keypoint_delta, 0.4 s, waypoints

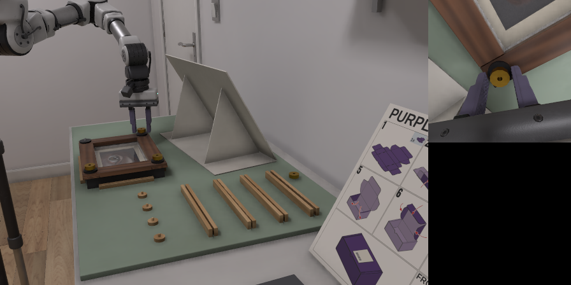R -237 382 1292, -1 100 0, -100 -1 -2, 33. Base. Camera 456, -1 32 95, 100 4 0

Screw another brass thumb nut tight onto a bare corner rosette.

R500500499479500483519500520 B500500500
